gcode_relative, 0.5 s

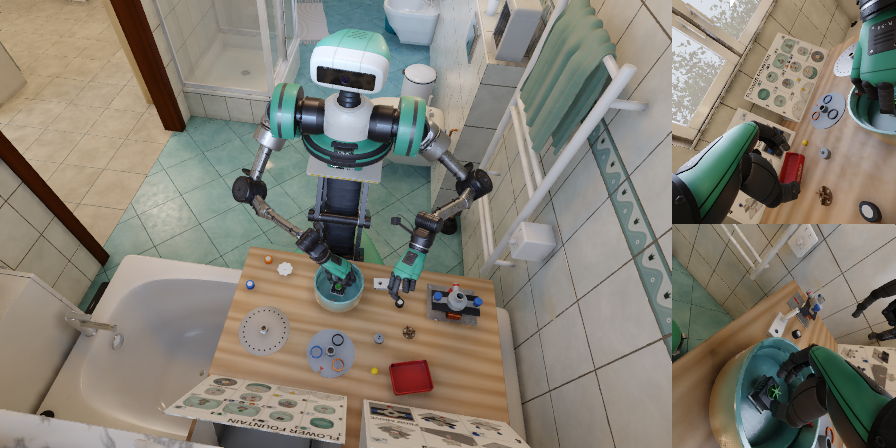R 445 39 65, 23 1 -97, -5 100 0, 32, tips 15 23 125, 24 70 126, 6 71 126, -10 40 65, -22 40 58. L 511 233 196, 32 13 -94, -80 56 -19, 46, tips 15 -16 124, 23 -77 126, 6 -77 126, -10 -40 66, -21 -39 60. Base. Camera 1046 75 1220, -59 -6 -81, -14 99 3

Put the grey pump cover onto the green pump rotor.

T1 G91 G1 X10.6 Y-64.1 Z53.0 A4.4 B-2.2 C-18.7 S32.2
T1 M100 (little) 0.0 0.1 1.1
T2 G91 G1 X51.8 Y-34.7 Z-82.2 A4.9 B4.7 C-13.2 S46.0
